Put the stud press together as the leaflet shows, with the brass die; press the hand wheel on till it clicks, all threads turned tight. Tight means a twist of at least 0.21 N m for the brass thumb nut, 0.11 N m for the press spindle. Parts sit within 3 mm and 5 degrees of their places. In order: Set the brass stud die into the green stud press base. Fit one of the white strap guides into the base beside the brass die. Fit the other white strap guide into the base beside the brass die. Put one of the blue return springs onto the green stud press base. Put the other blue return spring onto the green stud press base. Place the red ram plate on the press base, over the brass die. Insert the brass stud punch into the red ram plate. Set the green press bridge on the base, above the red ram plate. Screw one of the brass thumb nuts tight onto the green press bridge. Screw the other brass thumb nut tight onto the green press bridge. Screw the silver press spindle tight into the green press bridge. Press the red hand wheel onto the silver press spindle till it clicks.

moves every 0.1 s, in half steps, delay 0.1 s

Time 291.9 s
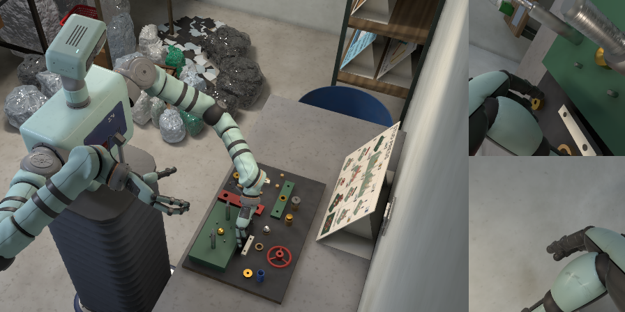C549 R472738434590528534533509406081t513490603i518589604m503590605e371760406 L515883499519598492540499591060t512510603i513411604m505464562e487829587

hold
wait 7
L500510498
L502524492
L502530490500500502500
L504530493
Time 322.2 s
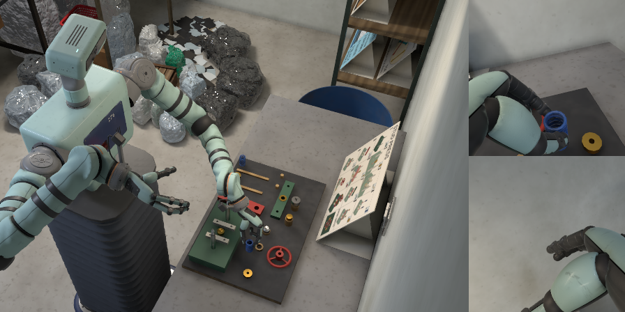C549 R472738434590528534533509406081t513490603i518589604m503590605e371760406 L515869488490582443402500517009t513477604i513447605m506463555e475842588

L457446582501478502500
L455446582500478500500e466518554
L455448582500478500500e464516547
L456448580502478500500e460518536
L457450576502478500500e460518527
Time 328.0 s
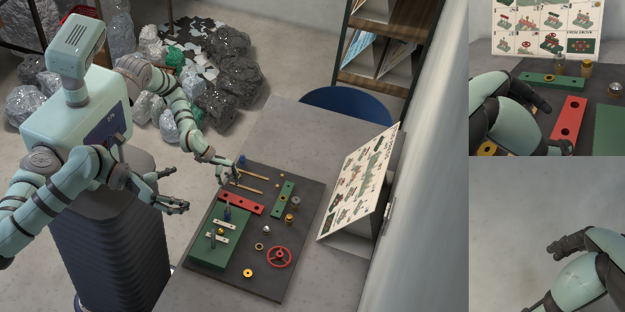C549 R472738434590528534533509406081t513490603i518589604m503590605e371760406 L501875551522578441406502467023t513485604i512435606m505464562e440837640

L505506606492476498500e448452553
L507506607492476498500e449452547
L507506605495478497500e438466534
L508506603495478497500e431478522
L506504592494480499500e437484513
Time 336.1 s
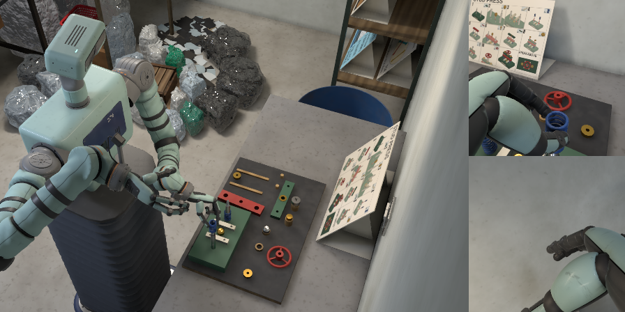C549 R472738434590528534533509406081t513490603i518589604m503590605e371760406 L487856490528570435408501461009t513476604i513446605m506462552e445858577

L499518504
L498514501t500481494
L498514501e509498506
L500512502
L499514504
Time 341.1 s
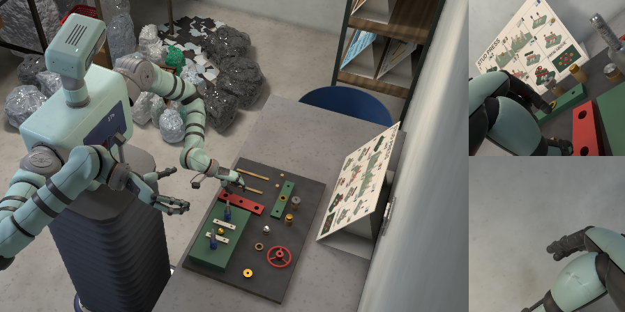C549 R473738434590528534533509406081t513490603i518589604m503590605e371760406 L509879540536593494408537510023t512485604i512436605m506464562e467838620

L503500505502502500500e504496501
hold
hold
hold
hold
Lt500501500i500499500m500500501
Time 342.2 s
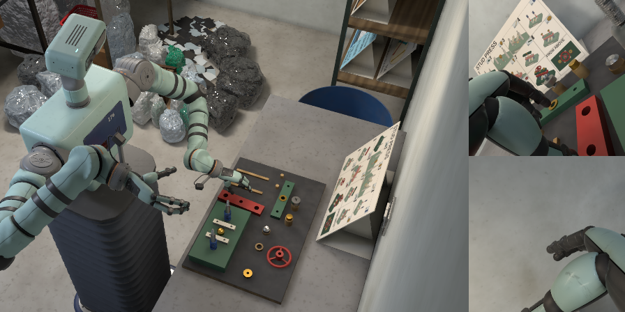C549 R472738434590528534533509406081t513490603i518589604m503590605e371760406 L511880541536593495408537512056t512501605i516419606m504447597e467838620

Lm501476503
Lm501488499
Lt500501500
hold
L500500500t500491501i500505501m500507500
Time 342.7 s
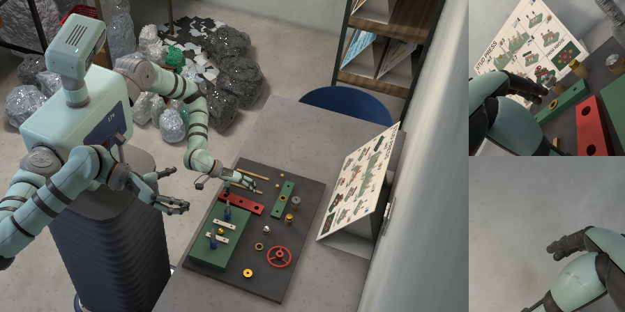C549 R472738434590528534533509406081t513490603i518589604m503590605e371760406 L511880541536593495408537512081t513511603i520410604m506411605e467838620

L504502499t500488501i500511501m500513500
L508504500t500487501i500514501m500513500
L508506500i500512500m500512500
L508506500t500494499i500510500m500505500
L508506500t500497498i500504500m500505500
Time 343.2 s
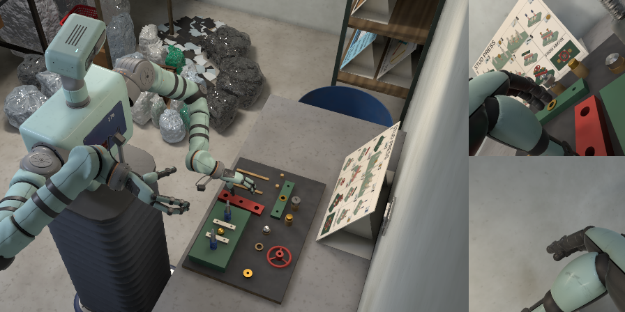C549 R472738434590528534533509406081t513490603i518589604m503590605e371760406 L512881541536593496408537512060t513497606i520425605m506424605e468838620

L508506500t500502499i500501500m500502500
L508506500499500498500t500495500i500505500m500507500
L508506500t500496500i500502500m500503500
L508506500t500493500i500503500m500502500
L508508500t500499500i500499500m500499500
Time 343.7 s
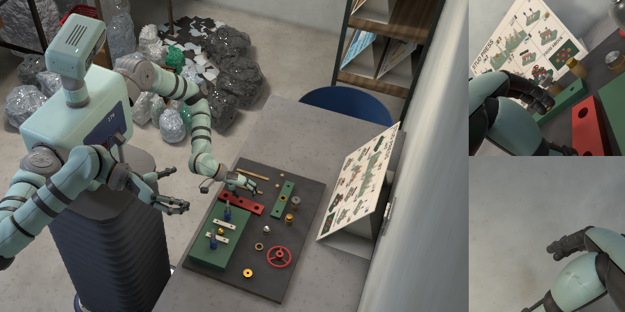C549 R472738434590528534533509406081t513490603i518589604m503590605e371760406 L516884540537593495408538512047t513492605i520432605m506432605e469838618

L506508499t500499500
L504512499500498500500t500501500
L504518501
L502518500e503500495
L498516501e505498495
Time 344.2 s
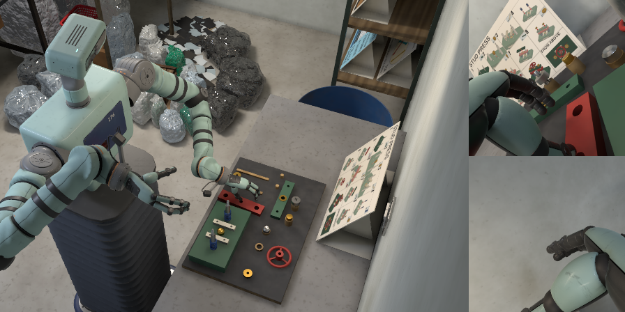C549 R472738434590528534533509406081t513490603i518589604m503590605e371760406 L517888540537593495408538511047t513491605i520431605m506431605e469838617

L500512502e502500499
L505506505
L510500509
L514496512t499500500
L515498514
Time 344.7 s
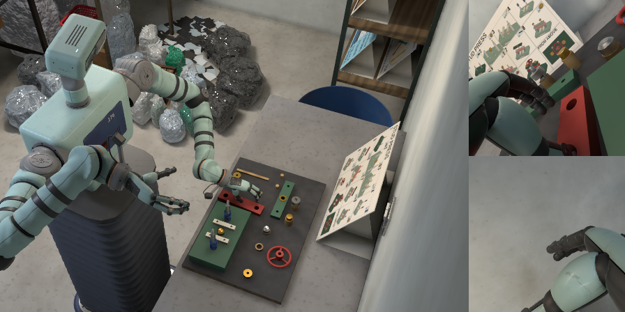C549 R472738434590528534533509406081t513490603i518589604m503590605e371760406 L519891540537593495408538511048t514492605i520431605m506431605e470838617

L515498514
L514498512t497497500
hold
L501492502t497496500
L498482501t497496500
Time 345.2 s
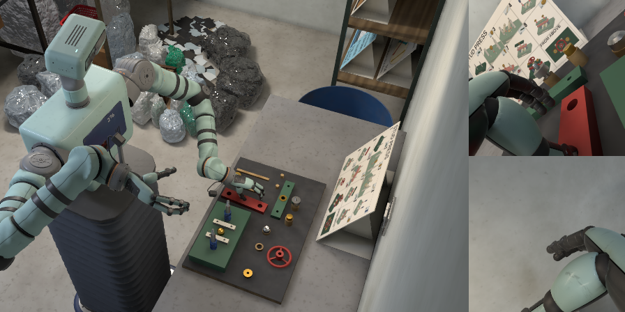C549 R472738434590528534533509406081t513490603i518589604m503590605e371760406 L522891543537593495408537511049t514492605i520431605m506431605e471836618

L494472499
L492466498
L492472498t501501500
L496486499
hold
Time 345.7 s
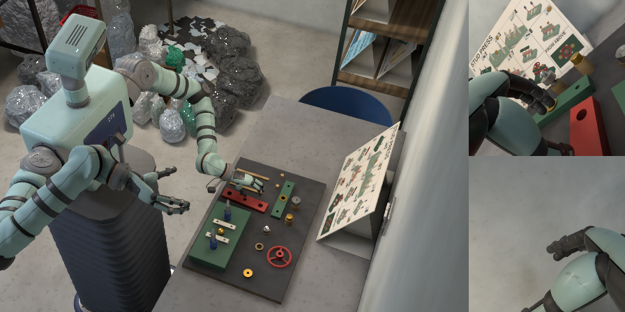C549 R472738434590528534533509406081t513490603i518589604m503590605e371760406 L521885542537593495408538511045t511489605i520431605m506431605e471835619

hold
L496488499500508500500t500502500i500498500m500498500
L495478497501516502500e519472513
L493468494505524503500e527458517
L492460490507530504500e528450519
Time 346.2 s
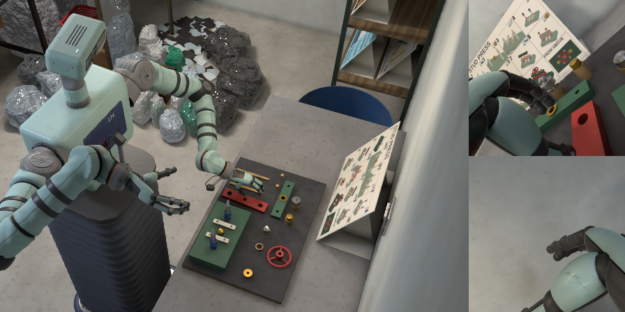C549 R472738434590528534533509406081t513490603i518589604m503590605e371760406 L520882541536593493409536519049t512491605i520430605m506429605e474830622

L492456490507534504500e530444522
L490456489507536504500e528442521
L490454489507536504500e526440519
L490452489505534505500e525436516
L490454489505534505500
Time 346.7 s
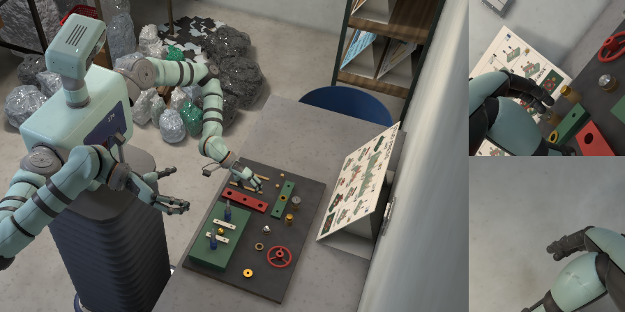C549 R472738434590528534533509406081t513490603i518589604m503590605e371760406 L518870538530595490419531550050t512492605i520429605m506429605e481814627

L491454487507536504500
L491454487507536504500
L492454490507536506500
L490454489507536506500
L488456491507536504500
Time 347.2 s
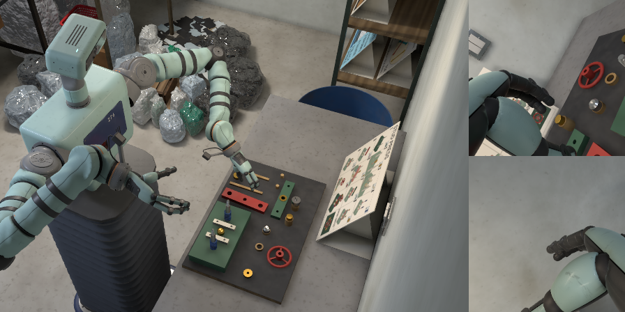C549 R472738434590528534533509406081t513490603i518589604m503590605e371760406 L515858534522597488440524576050t512492605i520429605m506429605e486797629

L482470500507536504500
L477486511507534506500
L484508517507534506500
L496526517507536506500
L503536515507536506500
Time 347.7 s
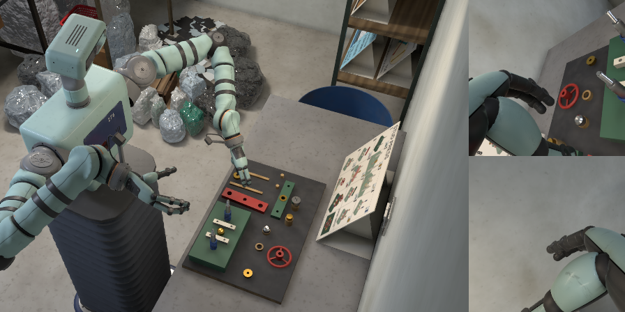C549 R472738434590528534533509406081t513490603i518589604m503590605e371760406 L511856536514598488469516594050t512492605i520429605m506429605e487785629

L503540513507536506500
L503536511507534504500
L513532514508528500500
L511534515508528500500e502538499
L503538515507534504500e496568509
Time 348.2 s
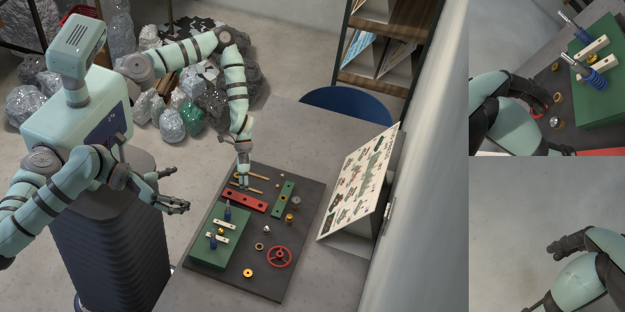C549 R473738434590528534533509406081t513490603i518589604m503590605e371760406 L513867540508599492498508600050t512492605i520429605m506429605e493781621

L502538517507536506500
L504538517507536506500
L505538514507536504500
L505538512508534502500
L503532511506528501500
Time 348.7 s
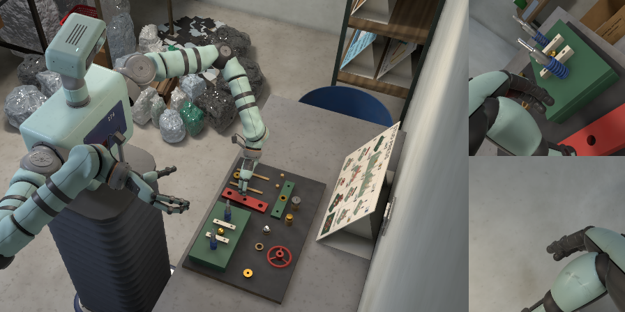C549 R472738434590528534533509406081t513490603i518589604m503590605e371759406 L514877543502600496529503596050t512492605i520429605m506429605e493794619

L502522509504520501500
L501512506504512501500
hold
L498498501
L498498501500500500500
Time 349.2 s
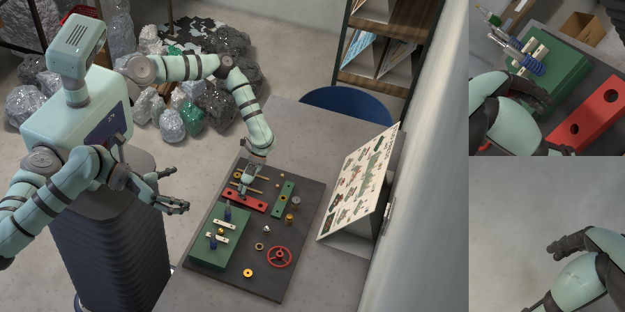C549 R472738434590528534533509406081t513490603i518589604m503590605e371759406 L515883545500600500544500590050t512492605i520429605m506429605e493800615

hold
hold
L499506498
L495518495
L494526492
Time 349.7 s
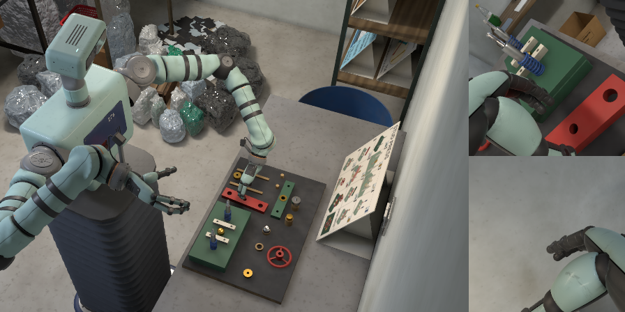C549 R472738434590528534533509406081t513490603i518589604m503590605e371759406 L515884545500600500544500590050t512492605i520429605m506429605e493800614

L495530495
L497528497
L497524497e501514486
L496522499
L498520500
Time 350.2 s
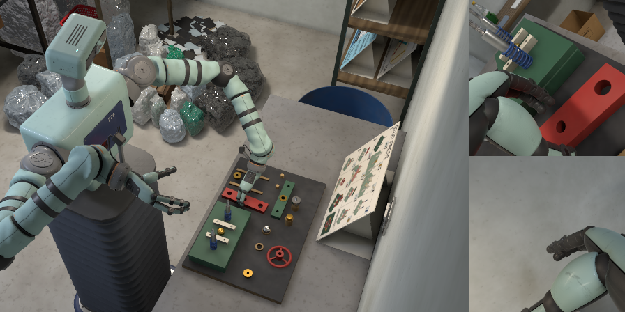C549 R472738434590528534533509406081t513490603i518589604m503590605e371760406 L515893543499600500544501590050t512492605i520429605m506429605e493807611

L498512501
L498502501
hold
hold
Lt501497500i500503500m500503500
Lt501495500i500505500m500505500
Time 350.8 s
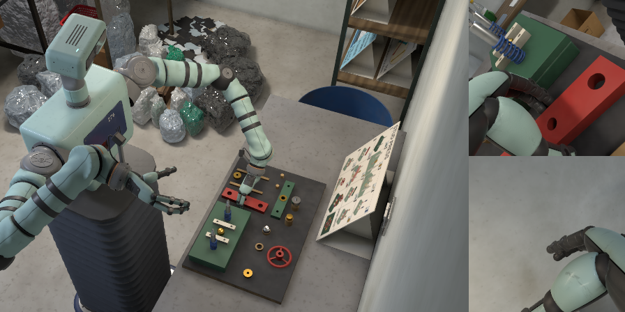C549 R472738434590528534533509406081t513490603i518589604m503590605e371760406 L515895543500600500544500590049t512491605i520430605m506430605e493808610

hold
Lt500496500i500505500m500505500
Lt500496500i500505500m500505500
Lt500496500i500505500m500505500
Lt500496500i500501500m500499500
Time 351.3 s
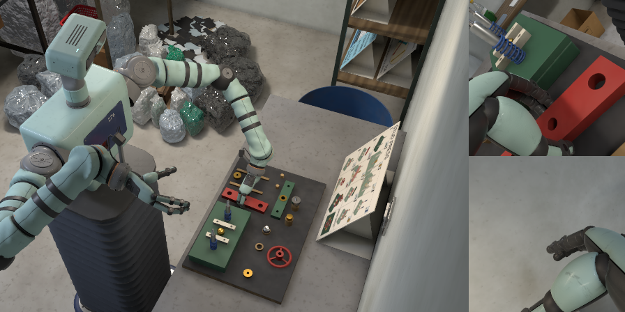C549 R472738434590528534533509406081t513490603i518589604m503590605e371760406 L515895543500600500544500590037t513486605i520436606m506436606e493808610

Lt500493499i499504499m500503499
Lt501480495i499510498m500509497
Lt503470490i498516496m499516495
L498492500t503470490i498517496m499516495
L498474500t503469489i498519495m499517494
L498458500500496498500
L493452494500486500500m500517495
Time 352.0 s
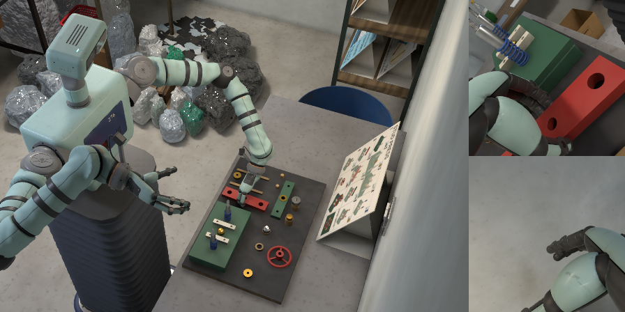C549 R473738434590528534533509406081t513490603i518589604m503590605e371760406 L515892543500600500544500590034t513483604i520437605m505437605e493807611

L490450489500476500500
L491448485500470500500
L491448485500466500500e509446506
L490448483500464500500
L490448483500464500500
